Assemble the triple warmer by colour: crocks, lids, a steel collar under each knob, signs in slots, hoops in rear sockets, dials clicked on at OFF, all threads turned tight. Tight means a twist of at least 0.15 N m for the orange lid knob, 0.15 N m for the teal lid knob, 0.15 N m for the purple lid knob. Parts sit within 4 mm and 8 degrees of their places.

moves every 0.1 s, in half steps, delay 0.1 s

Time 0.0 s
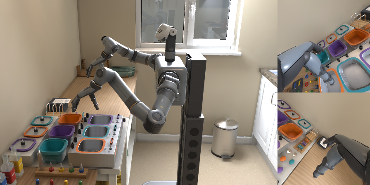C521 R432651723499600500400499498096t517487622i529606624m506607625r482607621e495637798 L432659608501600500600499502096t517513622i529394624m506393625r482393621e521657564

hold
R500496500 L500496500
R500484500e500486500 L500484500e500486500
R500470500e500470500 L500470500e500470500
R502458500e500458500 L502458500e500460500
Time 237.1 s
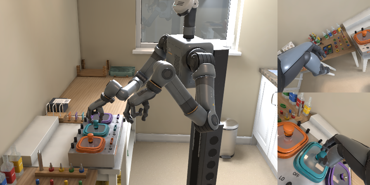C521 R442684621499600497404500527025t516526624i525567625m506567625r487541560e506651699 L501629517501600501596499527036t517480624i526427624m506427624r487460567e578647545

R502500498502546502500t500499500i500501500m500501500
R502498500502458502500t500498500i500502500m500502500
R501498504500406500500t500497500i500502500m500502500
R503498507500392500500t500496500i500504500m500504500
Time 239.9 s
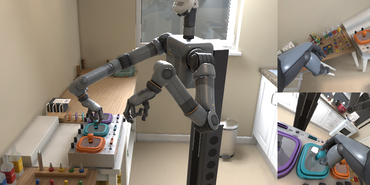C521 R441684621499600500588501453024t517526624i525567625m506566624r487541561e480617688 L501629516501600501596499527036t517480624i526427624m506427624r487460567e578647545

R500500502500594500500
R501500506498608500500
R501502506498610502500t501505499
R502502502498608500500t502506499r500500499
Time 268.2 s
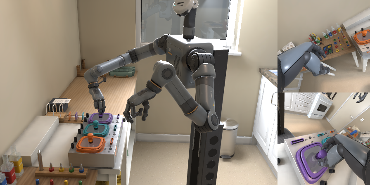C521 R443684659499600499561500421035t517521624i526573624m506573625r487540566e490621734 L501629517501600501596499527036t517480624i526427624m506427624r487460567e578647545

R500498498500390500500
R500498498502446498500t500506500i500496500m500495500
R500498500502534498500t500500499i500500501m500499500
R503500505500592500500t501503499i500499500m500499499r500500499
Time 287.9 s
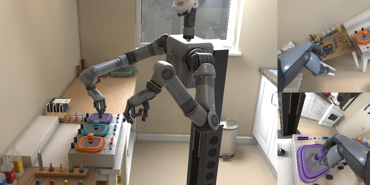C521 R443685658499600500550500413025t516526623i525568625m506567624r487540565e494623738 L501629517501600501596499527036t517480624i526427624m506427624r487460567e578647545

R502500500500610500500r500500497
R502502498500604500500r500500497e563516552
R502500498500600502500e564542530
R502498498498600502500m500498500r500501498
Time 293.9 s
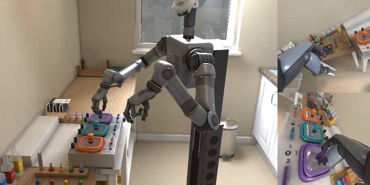C521 R444685658498600499454499411035t516521624i526573625m506573625r487541562e508626750 L501629516501600501596499527036t517480624i526427624m506427624r487460567e578647545

R498498502498400498500
R498496498498394498500
R499498496498390498500i500499500
R499498496500388498500
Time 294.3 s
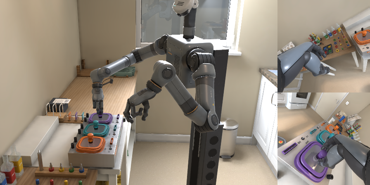C521 R443685658498600499528500404035t517521624i526573625m506573625r487540566e495622740 L501629517501600501596499527036t517480624i526427624m506427624r487460567e578647545

R499498496500390498500t500505500i500495500m500495500
R499498496500388498500t500506500i499494500
R501496496502404500500i499494500m500495500
R500496498502448500500t500505500i500498500m500500499
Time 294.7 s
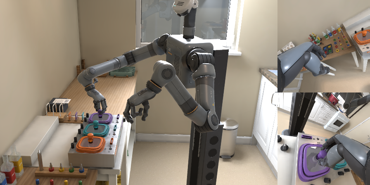C521 R443685658498600499592501460026t517526624i525569625m506568625r487540566e484621721 L501629516501600501596499527036t517480624i526427624m506427624r487460567e578647545

Rt500503499i500497499m500499499
Rt500505499i500497499m500498500r500500498
Rm500498500r500500497
Rt500506499i500496499m500497500
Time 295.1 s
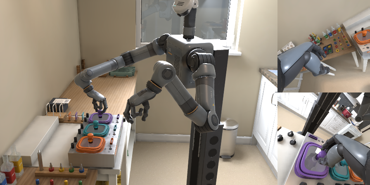C521 R443685658499600499594501467025t517526624i525568625m506567624r487540565e484621719 L501629517501600501596499527036t517480624i526427624m506427624r487460567e578647545

Rt501505499r500500497
Rt500504499
R502500500500532500500r500501498
R502500502500572500500
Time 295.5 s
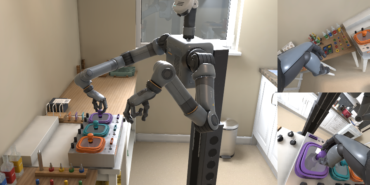C521 R443685657499600499593501464024t517526624i525567625m506567625r487540562e485622721 L501629516501600501596499527036t517480624i526427624m506427624r487460567e578647545

R501500504500594500500e540506581
R501500504500600500500
R502500502498600500500t502505499
R502500500498598500500t502506499r500500499
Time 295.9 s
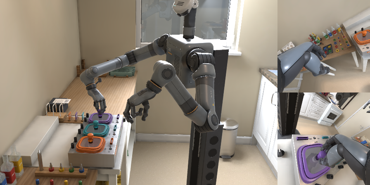C521 R443685658499600500549500413024t516526624i525567625m506567625r487541561e494623738 L501629517501600501596499527036t517480624i526427624m506427624r487460567e578647545

R502500498500598500500
R502502500500598500500r500501499
R502500500498596502500
R502500498498594502500
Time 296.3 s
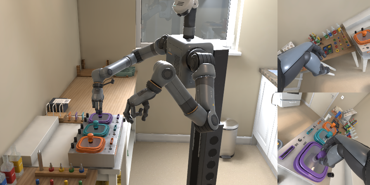C521 R443685658500600499479499402024t517527624i525567625m506567625r487541560e505623750 L501629516501600501596499527036t517480624i526427624m506427624r487460567e578647545

R503500496500596502500e557564498
R503500496500598502500
R502500498500600502500
R500502498500600500500m500497499
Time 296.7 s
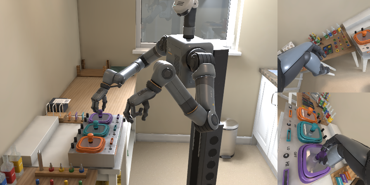C521 R443684657499600498420498440024t516527624i525567625m506567625r487542560e516638746 L501629517501600501596499527036t517480624i526427624m506427624r487460567e578647546

R500502498500600500500t501502500i500498500m500498500
R500500498502600500500t501500500i500501500m500499500
R500500498502548500500t501499500m500501500
R500500498502464500500t501498500i500502500m500502500
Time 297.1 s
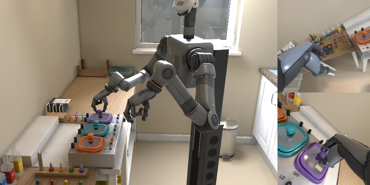C521 R443684657499600497400499506025t516526624i525568625m506568625r487542560e520651732 L501629516501600501596499527036t517480624i526427624m506427624r487460567e578647546

R502500502502408500500t500498500i500503500m500502500e488442579
R501500506502392502500t500497500i500504500m500503500
R501498506500420502500t500496500m500503500
R500498502498464500500t500497500i500502500r500499503
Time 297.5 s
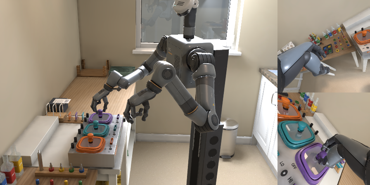C521 R443684658498600499415498447031t516523624i526571625m506571625r487542560e516638747 L501629517501600501596499527036t517480624i526427624m506427624r487460567e578647546

Rr500499505
Rr500499505
Rr500499504
R500500502m500500499
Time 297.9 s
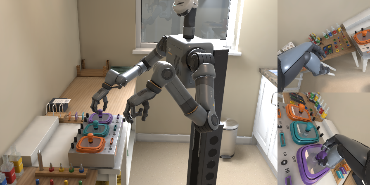C521 R444684657499600498420498440035t516521624i526572625m506572625r487540565e516637747 L501629516501600501596499527036t517480624i526427624m506427624r487460567e578647546

hold
hold
R500500500
R502500502502500500500t500504500i500497500m500498500
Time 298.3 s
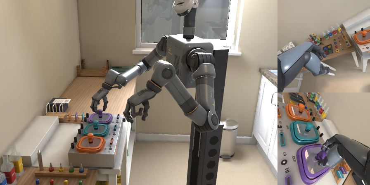C521 R443684658499600498420498440035t516521624i526572625m506572624r487540566e516637747 L501629517501600501596499527036t517480624i526427624m506427624r487460567e578647546

Rt500506500i500495500m500496500
Rm500496500
Rt500505500i500495500m500496500
Rt500505500i500500499m500496501
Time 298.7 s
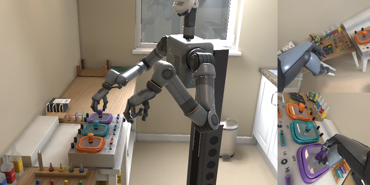C521 R443684658499600499420498440026t516526624i526569625m506569624r487540566e516637747 L501629517501600501596499527036t517480624i526427624m506427624r487460567e578647546

Rt501500500m500496501
Rt501505498i500496499m500499499
Rt502514496i499490499m500495497r500501498
R500502500500506500500t502520494i499488498m500492496r500500497
R502502500500540500500t502518495
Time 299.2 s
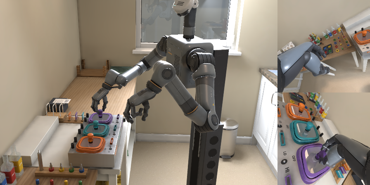C521 R443684658499600499419498441022t517528623i525567625m506566624r487541565e516637747 L501629517501600501596499527036t517480624i526427624m506427624r487460567e578647546

R502504498500578500500r500500497
R500504498500596500500t504519494i499489497m500492497r500500497e517568428
R500506500500602500500t505522493i499488497m500490496
R500506500502602500500t507524492i499487497m500489496r500500497
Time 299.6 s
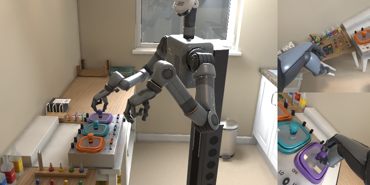C521 R443684658498600498400498502021t513529623i525566625m506567624r487540561e520650733 L502629516501600501596499527036t517480624i526427624m506427624r487460567e578647545

R500504500502596500500t508525491i499487496m500488495
R500504500502560500500r500501497e491518438
R502504502502524500500t511525491
Rt513526491r500501498
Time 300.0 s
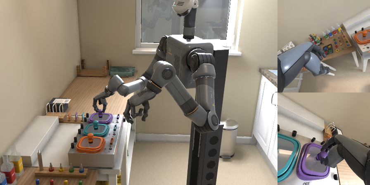C521 R443685657497600499411498545021t510529623i525565624m506567624r487541558e519655720 L501629516501600501596499527036t517480624i526427624m506427624r487460567e578647545

R501504504500502498500
hold
Rt514526491r500501499
hold
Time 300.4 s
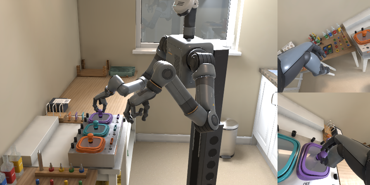C521 R443685657498600498411499545021t511529623i525565624m506567624r487542557e519655720 L501629516501600501596499527036t517480624i526427624m506427624r487460567e578647545

Rt515526491
R501504504500498500500t515523493i499490497m500489496
R500504502500476500500t515518495i499492498m500492497
R500502500500454500500t512515496i499494498m500494498
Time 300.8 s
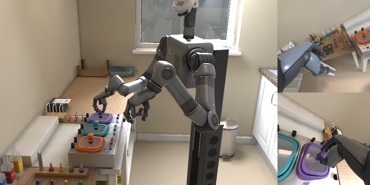C521 R443684657497600499406498533022t517528623i525566624m506567624r486542556e519655722 L501629516501600501596499527036t517480624i526427624m506427624r487460567e578647545

R500502500500444500500t508512497i499495499m500495498
R500500498500446500500t504510498i499495499m500496499
R501500496500466500500t501509498m500497499
R499500494500488500500t498507499i499494499m500498500 L501502496
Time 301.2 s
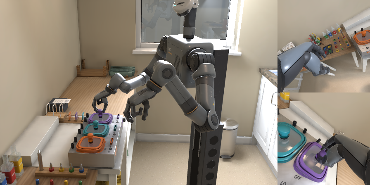C521 R443684658497600498400497502022t522528624i525568625m506566624r486542556e520651732 L501629517501600501596499527036t517480624i526427624m506427624r487460567e578647546

Ri499495499m500499500
Rt498506499r500500501
hold
Rt498506498
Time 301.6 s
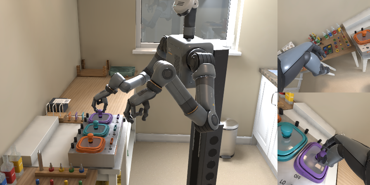C521 R443684657497600498400497502023t520528624i525568625m506566624r486542557e520651732 L502629517501600501596499527036t517480624i526427624m506427624r487460567e578647546

Rr500500501
Rt497505498 L498500500
R500500498t498504499i500497499
Rt500501500i500499500m500499500
R500500500t501500500i500501500m500501500r500500499
Rt501499500i500502500m500502500
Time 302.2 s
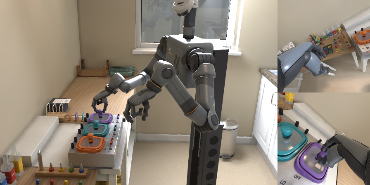C521 R443684657497600498400497502027t520526624i526569625m506568624r486542557e520651732 L501629517501600501596499527036t517480624i526427624m506427624r487460567e578647545

Rt500498500i500502500m500502500
Rt500497500i500503500m500503500
Rt499494500i501505500m500506500r500499502
Rt498494500i501505500m500507500r500499505
Rm500505500r500498506
Rt498497500m500502500r500499506
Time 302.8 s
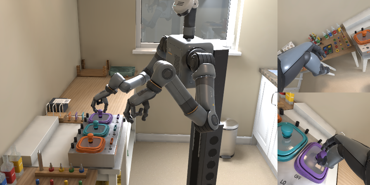C521 R443684657498600498400498502039t519520624i526575625m506575624r487541561e520651732 L501629517501600501596499527036t517480624i526427624m506427624r487460567e578647545

Rr500499505
Rt499499500
R500498502t499500500
Rr500500501
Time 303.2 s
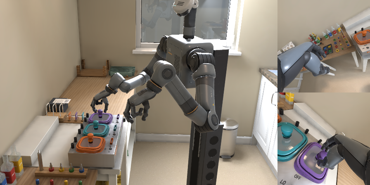C521 R443684657497600498400497502040t517518624i526575625m506575624r487540566e520651733 L501629517501600501596499527036t517480624i526427624m506427624r487460567e578647545

hold
hold
R495482505t500505500i499494500m500495500e491492507
R484462512m500490500
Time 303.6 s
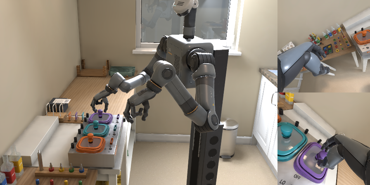C521 R442681658497600498400497502036t517521624i526572625m506573625r487540567e519650733 L501629517501600501596499527036t517480624i526427624m506427624r487460567e578647545

R462456527500500502500t500505500i499494500m500495500 L500500500
R439464541501500504500t500504500i499494500m500495500
R423476553t500504500m500497500
R419492556499500504500t500504500
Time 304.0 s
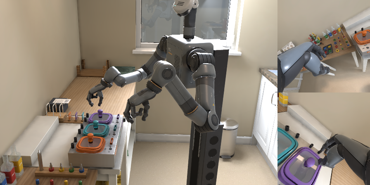C521 R431675666496600499400496502025t517525624i525566625m506567625r487540567e515646736 L501629517501600501596499527036t517480624i526427624m506427624r487460567e578647545

R416504558t500502499i500498499
R419510556499498504500t500505499i500497499m500498499r500500498e478478511
R419518556t499500500i500500499m500499500r500501500e479478507
R421524555501500506500t500503500i500499500m500498500r500500499e478484499
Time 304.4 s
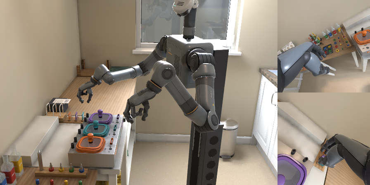C521 R413677678494600499400494501018t517529623i525563624m506564624r487540566e510641737 L501629517501600501596499527036t517480624i526427624m506427624r487460567e578647545

R421528555t500503500i500499500m500499500r500500497
R421534555499500506500t500500501i500501500m500501500r500500501
R424540551t500499500i500502500
R430548548499500504500
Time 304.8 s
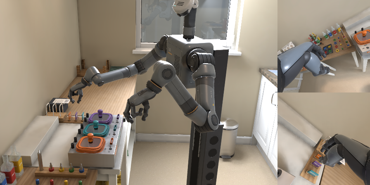C521 R395684690491600498400491501018t517530624i525564624m506565624r487540566e504639734 L501629517501600501596499527036t517480624i526427624m506427624r487460567e578647545

R441552542501500504500t500499500r500500501
R457554530
R475542516
R491528505500500502500
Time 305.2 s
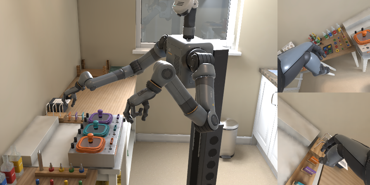C521 R385695697489599499401489501020t517529624i525565624m506565624r487540567e499638728 L501629517501600501596499527036t517480624i526427624m506427624r487460567e578647545

R500512500
R502504500
hold
hold
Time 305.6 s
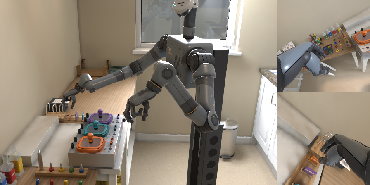C521 R385696697488599499401488501020t517528624i525565624m506565624r487540567e499638727 L501629517501600501596499527036t517480624i526427624m506427624r487460567e578647545

hold
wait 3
R502518498500498500500
R502536498500496500500
R500544500
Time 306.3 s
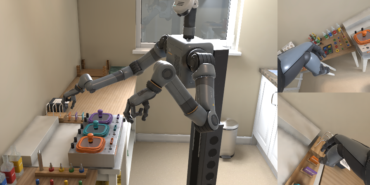C521 R385700696489599499401489500020t517529624i525565624m506565624r487540567e499639726 L501629517501600501596499527036t517480624i526427624m506427624r487460567e578647545

R500544500t500503500i500499500m500498500
R500534498t500505500i500497500m500495500
R502522500t500505500
Rt500505500i500496500m500495500
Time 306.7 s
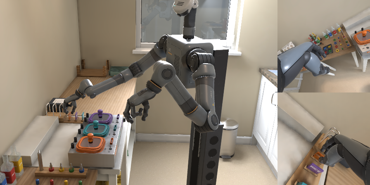C521 R385707696489599498401489499015t517532624i525564624m506562624r487540567e499641722 L501629517501600501596499527036t517480624i526427624m506427624r487460567e578647545

Rt500505500i500496500m500495500
R500500502t500505500m500495500
Rt500505500i500496500m500495500
Rt500505500i500496500m500495500
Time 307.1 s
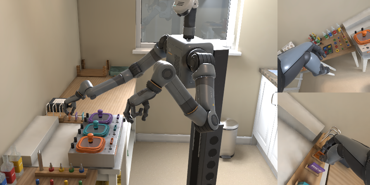C521 R385708696488599498401488499004t517537624i525559624m506556625r487540567e499641722 L501629517501600501596499527036t517480624i526427624m506427624r487460567e578647545

Rt500500499m500500499
R500496500t500499499m500501499
R500480500t501511496i500497498m500495497r500500499
R500460500t503522492i499493497m500490496r500500497
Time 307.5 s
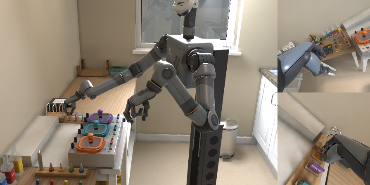C521 R385707696489599499401489499003t516537624i524557624m506556624r487540567e499641723 L501629517501600501596499527036t517480624i526427624m506427624r487460567e578647545

R507444493t504528489i499490496m500486494e505488533
R517434480i499488496r500500497
R533430458498500500500i499487495r500500497
R545434440t503524489r500500497
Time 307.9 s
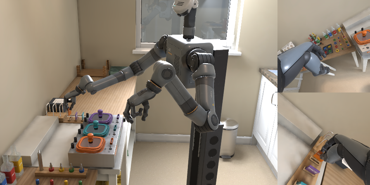C521 R389693692488599498401488499000t517541623i524557624m506555625r487541563e502639730 L501629517501600501596499527036t517480624i526427624m506427624r487460567e578647545

R555442427498500500500r500500497
R560450422
R563458420498500500500r500500497
R563460418
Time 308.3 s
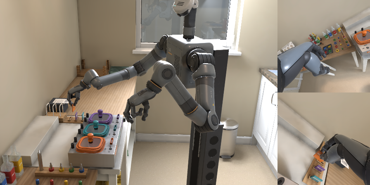C521 R400682678488599497401488500000t517541623i524557624m506555625r487541560e506642731 L501629517501600501596499527036t517480624i526427624m506427624r487460567e578647545

R563464416498500500500e506512485
R563466415496500499500m500486493r500501498e503512480
R563472416e502516474
R565474415498500500500e503518468
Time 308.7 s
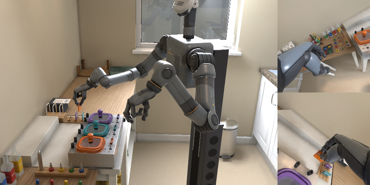C521 R414675660487599495401487500000t517540623i524557624m506555625r487541557e507646727 L501629517501600501596499527036t517480624i526427624m506427624r487460567e578647545

R565474415498500500500r500502499
R565478417498500500500
R565482417498500500500
R565484415498500500500
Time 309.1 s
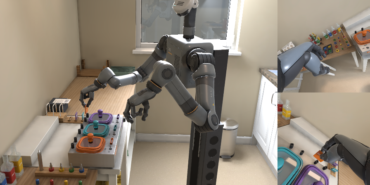C521 R428670642487599493401487501000t517540623i524557624m506555625r486543556e508650718 L501629517501600501596499527036t517480624i526427624m506427624r487460567e578647546

R565486415498500500500e498512449
R566490413496500499500e498510445
R566496413e503510442
R567500415498500500500e505508438
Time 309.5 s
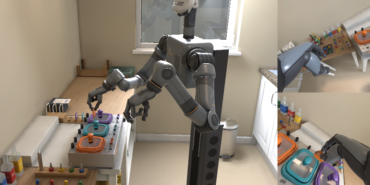C521 R443667623487599491401487501000t517540623i524557624m506555625r486543556e508652705 L501629517501600501596499527036t517480624i526427624m506427624r487460567e578647545

R567506415498500500500e509508439
R567514415498500502500e498498443
R563526418498500502500t503523490m500486492e493492450
R558540426496500499500e503496452
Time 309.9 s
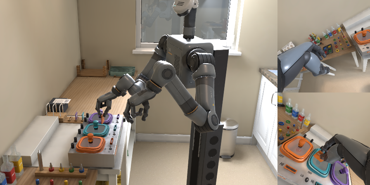C521 R457669605486599490401486502000t517540623i524557624m506555625r486543556e508652693 L501629517501600501596499527036t517480624i526427624m506427624r487460567e578647545

R545556440e516504462
R533564458498500500500e518506474
R517552480
R507532493
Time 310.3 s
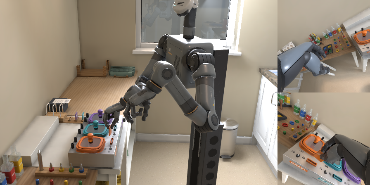C521 R467682593487598489401487502000t517540623i524557624m506554625r486543556e511653687 L501629516501600501596499527036t517480624i526427624m506427624r487460567e578647545

R502514500
hold
hold
hold
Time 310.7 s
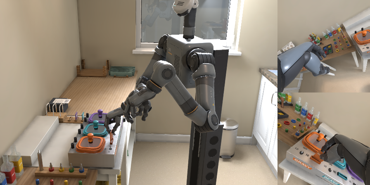C521 R467684592487598488401487502000t517540623i524557624m506554625r486543556e511653687 L501629517501600501596499527036t517480624i526427624m506427624r487460567e578647546

hold
R500500500
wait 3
R500498500500496500500
R500498500500494500500
R500500500498492500500
